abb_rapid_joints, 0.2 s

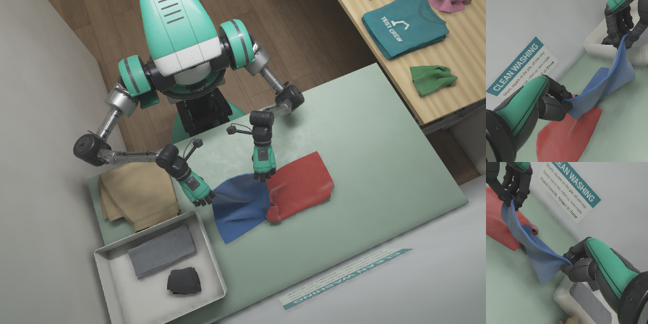R joints 103 53 -67 113 66 -73 41, 587 -120 182, 18 6 -98, 92 33 19, 0, tips 19 46 122, 24 59 127, 4 51 124, -12 48 122, -27 51 109. L joints 75 26 -33 111 41 -96 29, 589 78 183, 18 -7 -98, -92 33 -20, 0, tips 17 -47 121, 25 -56 126, 4 -53 125, -13 -48 121, -28 -50 109. Torso joints 135. Base. Camera 814 -56 1206, -27 9 -96, 39 92 -2
T_ROB_R: MoveAbsJ [103.2,52.9,-67.2,113.2,66.1,-72.5,40.7], vmax, fine, tool0;
T_ROB_R: g_MoveTo 0.0;
T_ROB_R: Set_thumb [18.8,46.1,122.4];
T_ROB_R: Set_index [23.6,58.8,126.7];
T_ROB_R: Set_middle [3.9,51.4,123.9];
T_ROB_R: Set_ring [-12.2,48.5,121.6];
T_ROB_R: Set_little [-27.0,51.4,109.4];
T_ROB_L: MoveAbsJ [75.2,26.1,-33.0,111.5,41.2,-96.2,29.0], vmax, fine, tool0;
T_ROB_L: g_MoveTo 0.0;
T_ROB_L: Set_thumb [16.8,-47.3,121.2];
T_ROB_L: Set_index [24.5,-55.6,126.1];
T_ROB_L: Set_middle [3.8,-53.0,124.9];
T_ROB_L: Set_ring [-12.7,-47.8,121.4];
T_ROB_L: Set_little [-27.8,-49.6,109.0];
Set_torso [135.2];
Set_base [0.0,0.0,0.0];

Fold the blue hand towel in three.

T_ROB_R: MoveAbsJ [102.6,53.8,-67.5,115.6,66.5,-74.1,41.7], vmax, fine, tool0;
T_ROB_R: Set_thumb [19.8,73.0,106.9];
T_ROB_R: Set_index [19.6,36.3,117.1];
T_ROB_R: Set_middle [4.6,44.9,120.3];
T_ROB_R: Set_ring [-12.2,48.9,121.7];
T_ROB_R: Set_little [-27.1,51.8,109.4];
T_ROB_L: MoveAbsJ [73.9,26.5,-33.4,113.7,41.7,-98.4,30.3], vmax, fine, tool0;
T_ROB_L: Set_thumb [19.8,-71.3,107.2];
T_ROB_L: Set_index [19.0,-34.3,116.2];
T_ROB_L: Set_middle [4.7,-44.1,120.1];
